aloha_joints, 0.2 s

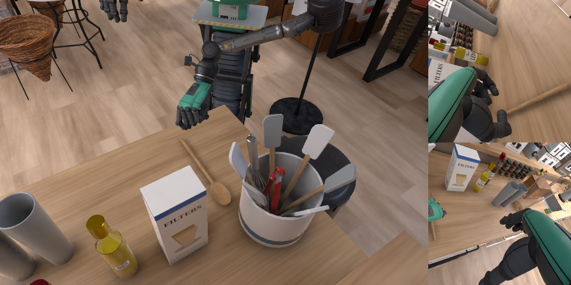R joints 91 54 -59 117 -109 99 -124, 449 -174 421, 0 0 -100, 100 0 0, 96, tips 15 -12 123, 21 106 124, 4 106 125, -13 107 122, -28 104 102. L joints 82 25 -103 93 35 -58 50, 547 12 122, 25 26 -93, -83 55 -7, 15, tips 17 -26 106, 17 -68 107, 6 -44 74, -10 -40 65, -22 -39 59. Torso joints 434. Camera 1118 206 749, -63 -15 -76, -24 97 0
[1.428, 0.429, -1.795, 1.617, 0.604, -1.011, 0.879, 0.16, 0.017, -0.026, 0.106, 0.017, -0.068, 0.107, 0.006, -0.044, 0.074, -0.010, -0.040, 0.065, -0.022, -0.039, 0.059, 1.581, 0.937, -1.036, 2.033, -1.897, 1.729, -2.171, 1.00, 0.015, -0.012, 0.123, 0.021, 0.106, 0.124, 0.004, 0.106, 0.125, -0.013, 0.107, 0.122, -0.028, 0.104, 0.102, 0.434]

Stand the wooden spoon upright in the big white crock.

[1.378, 0.300, -1.883, 1.527, 0.482, -1.013, 0.877, 0.17, 0.016, -0.024, 0.107, 0.017, -0.069, 0.108, 0.006, -0.043, 0.075, -0.010, -0.040, 0.065, -0.021, -0.039, 0.060, 1.578, 0.939, -1.036, 2.035, -1.897, 1.726, -2.171, 1.00, 0.015, -0.012, 0.123, 0.021, 0.106, 0.124, 0.004, 0.106, 0.125, -0.013, 0.107, 0.122, -0.028, 0.104, 0.102, 0.435]
